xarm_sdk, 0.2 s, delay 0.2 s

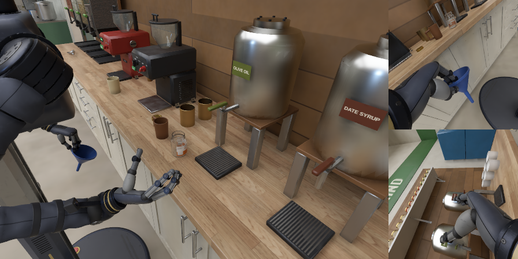R 234 -373 1182, 71 16 68, 27 -96 -6, 96, tips 15 -12 123, 21 105 125, 4 107 125, -13 107 122, -28 104 103. L 99 268 878, 6 -29 -95, -86 46 -20, 0, tips 15 -39 124, 26 -51 125, 6 -51 125, -10 -43 56, -22 -42 51. Camera 67 -764 1557, 49 67 -55, 81 -59 0
right.set_servo_cartesian([233.8, -372.9, 1182.0, -4.7, -46.6, -161.1])
right.set_gripper_position(850)
right.move_thumb(15.3, -11.9, 122.6)
right.move_index(21.0, 104.6, 124.6)
right.move_middle(4.0, 106.6, 125.3)
right.move_ring(-12.7, 106.8, 121.9)
right.move_little(-27.9, 103.7, 102.6)
left.set_servo_cartesian([99.3, 267.5, 877.7, -168.3, -12.8, -120.8])
left.set_gripper_position(0)
left.move_thumb(14.6, -38.6, 123.6)
left.move_index(25.8, -50.9, 124.8)
left.move_middle(6.0, -51.0, 125.2)
left.move_ring(-10.1, -43.3, 55.5)
left.move_little(-22.0, -41.9, 50.6)

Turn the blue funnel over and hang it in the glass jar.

right.set_servo_cartesian([238.6, -368.7, 1178.9, -3.9, -47.5, -161.5])
right.move_thumb(15.4, -12.0, 122.6)
right.move_index(20.9, 106.0, 124.4)
right.move_middle(3.8, 106.6, 124.9)
right.move_ring(-12.7, 107.0, 121.8)
right.move_little(-28.2, 104.9, 101.7)
left.set_servo_cartesian([102.7, 264.5, 881.1, -168.1, -12.8, -121.3])
left.move_thumb(19.6, -70.5, 107.0)
left.move_index(20.3, -37.9, 118.0)
left.move_middle(4.3, -33.1, 114.3)
left.move_ring(-10.3, -43.6, 55.3)
left.move_little(-21.3, -41.0, 51.2)
